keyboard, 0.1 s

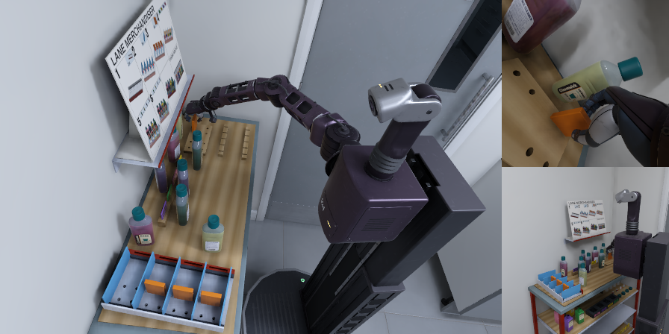R -145 874 1061, -3 94 35, -100 -5 5, 27, tips 13 19 105, 20 59 105, 6 59 106, -8 33 55, -18 33 50. Base. Camera 954, 9 73 68, 99 -12 0

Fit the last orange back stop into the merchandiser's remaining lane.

> x9 thumb 0 2 0 index 0 -2 0 middle 0 -3 0
